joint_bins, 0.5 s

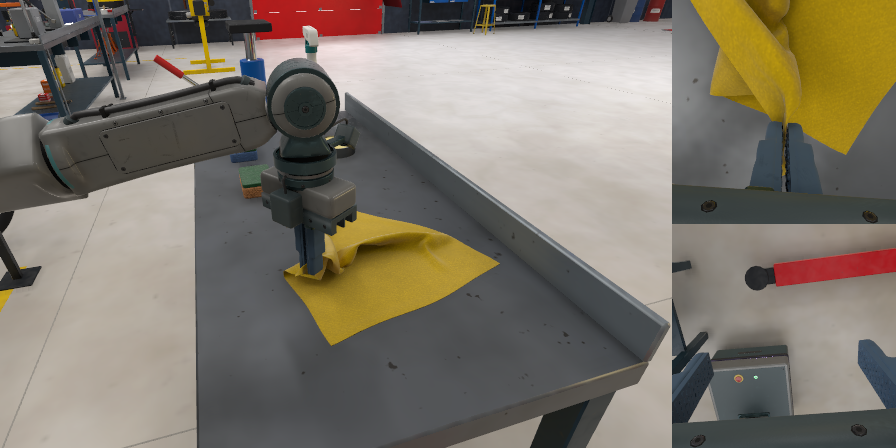R joints 48 0 68 0 -115 0, 724 -238 1084, 0 0 -100, 0 -100 0, 110. L joints 1 40 102 40 -101 42, 457 468 947, 0 0 -100, 56 -83 0, 3. Torso joints 920. Camera 369 53 1260, 24 82 -52, 96 -29 -1

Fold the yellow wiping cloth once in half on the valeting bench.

128 128 128 128 128 128 255 132 101 123 101 125 132 13 128
